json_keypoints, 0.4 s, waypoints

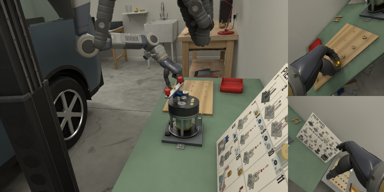R 369 -392 1248, 0 0 -100, 100 0 0, 96, tips 15 -12 123, 21 106 124, 4 106 125, -13 107 122, -28 104 102. L 421 302 894, 0 -1 -100, -92 39 0, 16, tips 15 -30 124, 24 -62 125, 5 -61 125, -10 -43 56, -22 -42 51. Base. Camera 389 -649 1288, -11 90 -42, 99 8 -8
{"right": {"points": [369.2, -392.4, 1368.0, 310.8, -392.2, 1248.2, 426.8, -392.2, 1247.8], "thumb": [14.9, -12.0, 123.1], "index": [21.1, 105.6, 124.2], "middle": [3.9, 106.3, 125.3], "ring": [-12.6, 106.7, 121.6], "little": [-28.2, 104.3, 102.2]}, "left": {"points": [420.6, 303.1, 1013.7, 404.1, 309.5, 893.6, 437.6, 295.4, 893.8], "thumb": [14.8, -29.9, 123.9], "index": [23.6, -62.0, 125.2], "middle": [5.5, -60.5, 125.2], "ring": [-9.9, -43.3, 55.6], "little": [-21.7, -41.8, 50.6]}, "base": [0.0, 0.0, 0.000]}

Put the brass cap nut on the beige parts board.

{"right": {"points": [369.2, -392.7, 1367.9, 310.8, -392.4, 1248.1, 426.8, -392.4, 1247.7]}, "left": {"points": [420.4, 303.0, 996.9, 410.8, 307.1, 876.9, 430.6, 298.7, 876.9], "thumb": [16.2, -42.6, 120.1], "index": [22.2, -53.7, 122.5], "middle": [5.5, -56.4, 123.7], "ring": [-10.0, -43.6, 55.3], "little": [-21.3, -41.8, 50.6]}}
